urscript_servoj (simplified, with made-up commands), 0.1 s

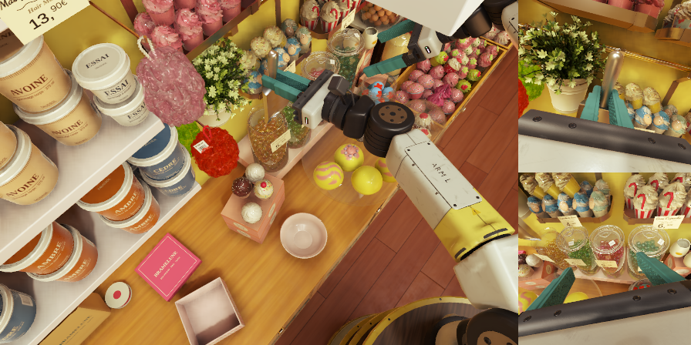R joints 52 15 -13 74 47 67 -79, 511 -638 358, 75 2 -67, 3 -100 0, 110. L joints -74 49 -34 63 -75 31 98, 684 -421 424, 97 -23 -10, -23 -97 0, 17. Camera 448 10 934, 28 -38 -88, -89 -44 -9
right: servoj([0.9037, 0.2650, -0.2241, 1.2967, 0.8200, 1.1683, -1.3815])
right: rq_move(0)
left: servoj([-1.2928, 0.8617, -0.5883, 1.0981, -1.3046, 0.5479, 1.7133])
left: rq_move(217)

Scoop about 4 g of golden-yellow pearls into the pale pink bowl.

left: servoj([-1.3541, 0.9444, -0.7321, 1.1663, -1.4966, 0.4955, 2.0375])
left: rq_move(254)
